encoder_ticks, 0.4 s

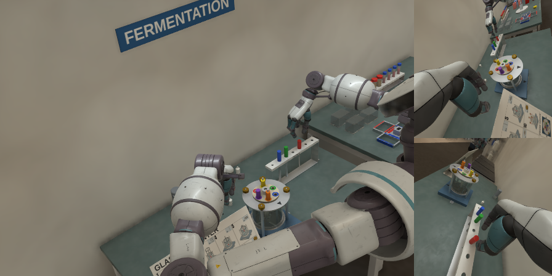R joints 70 46 -49 70 97 -81 -67, 769 -345 231, 0 0 -100, 17 99 0, 18, tips 22 31 153, 23 85 154, 9 54 92. L joints 82 71 -71 122 82 -56 2, 580 243 332, 0 1 -100, -67 74 1, 30, tips 22 -33 153, 34 -84 155, 9 -83 154. Torso joints 542. Base. Camera -386 929 1378, 70 -46 -55, -61 -78 -12
2841,2571,1491,2839,3155,1129,1281,18,22,31,153,23,85,154,9,54,92,2978,2858,1239,3436,2981,1411,2074,30,22,-33,153,34,-84,155,9,-83,154,542,0,0,2048

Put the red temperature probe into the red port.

2837,2571,1490,2839,3151,1134,1280,18,22,31,153,23,85,154,9,54,92,2978,2858,1239,3435,2981,1412,2073,31,21,-33,153,33,-84,155,9,-83,154,542,0,0,2048
